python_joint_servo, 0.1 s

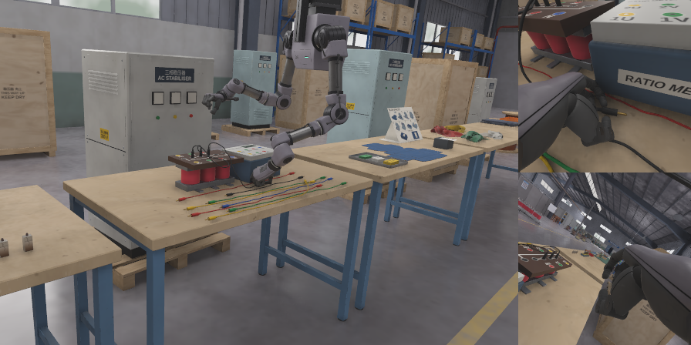R joints -3 14 113 63 -51 -45, 510 -173 285, 42 43 -80, 61 51 60, 10, tips 15 29 108, 22 64 109, 5 44 75, -11 41 66, -27 38 59. L joints -9 12 79 55 -54 -30, 329 232 0, -25 -42 -87, -94 31 11, 10, tips 16 -29 109, 22 -63 109, 5 -44 74, -11 -40 66, -27 -38 60. Torso joints 710. Base. Camera 953 1988 552, -32 -91 -26, -95 31 7
right.servo_j([-0.047, 0.238, 1.966, 1.100, -0.887, -0.780])
right.gripper.move(0.010)
right.move_thumb(0.015, 0.029, 0.108)
right.move_index(0.022, 0.064, 0.109)
right.move_middle(0.005, 0.044, 0.075)
right.move_ring(-0.011, 0.041, 0.066)
right.move_little(-0.027, 0.038, 0.059)
left.servo_j([-0.153, 0.210, 1.377, 0.953, -0.947, -0.524])
left.gripper.move(0.010)
left.move_thumb(0.016, -0.029, 0.109)
left.move_index(0.022, -0.063, 0.109)
left.move_middle(0.005, -0.044, 0.074)
left.move_ring(-0.011, -0.040, 0.066)
left.move_little(-0.027, -0.038, 0.060)
torso.move(0.710)
base.move(0.000, 0.000, 0.000)

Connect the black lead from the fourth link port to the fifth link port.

right.servo_j([-0.047, 0.242, 1.966, 1.102, -0.886, -0.780])
right.move_index(0.022, 0.063, 0.109)
right.move_middle(0.005, 0.043, 0.075)
right.move_ring(-0.012, 0.041, 0.067)
left.servo_j([-0.145, 0.202, 1.362, 0.949, -0.943, -0.534])
left.move_index(0.023, -0.063, 0.110)
left.move_middle(0.005, -0.044, 0.075)
left.move_little(-0.027, -0.038, 0.059)
